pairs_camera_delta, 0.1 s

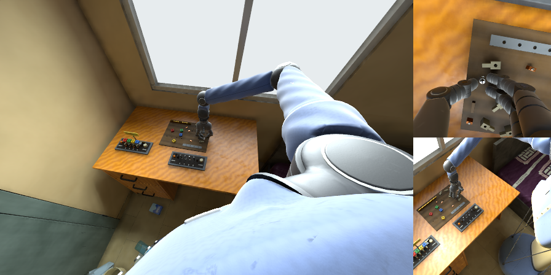R -19 -5 1103, 0 60 80, -100 -7 6, 16, tips 0 -20 177, 15 19 179, -15 19 178. Base. Head -30 53. Camera 1666, 0 -60 -80

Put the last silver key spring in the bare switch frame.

position x=+0 y=+0 z=+0 rotation rx=+0.1 ry=+0.0 rz=+0.0 grip=-6 thumb thumb_x=+0 thumb_y=+4 thumb_z=+0 index index_x=+0 index_y=-5 index_z=+0 middle middle_x=+0 middle_y=-4 middle_z=+0 | base forward=+0 left=+0 turn_left=+0.0
